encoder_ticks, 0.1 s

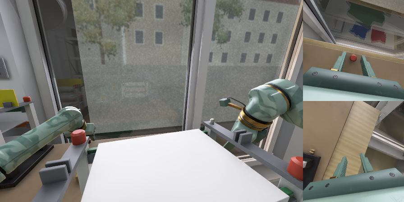R joints 103 70 -56 116 -140 124 144, 541 -351 129, 42 0 -91, 54 -81 25, 40. L joints 101 22 -66 54 80 -86 55, 813 220 38, 57 0 -82, 0 -100 0, 45. Torso joints 152. Base. Head -10 15. Camera 249 -17 381, 95 -17 -26, -18 -98 0
3222,2839,1414,3372,460,3456,3686,40,3203,2294,1295,2662,2957,1072,2671,45,152,0,0,2048,1930,2219

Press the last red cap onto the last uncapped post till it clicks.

3221,2839,1414,3372,461,3455,3686,40,3206,2300,1263,2665,2967,1094,2673,45,153,0,0,2048,1929,2219
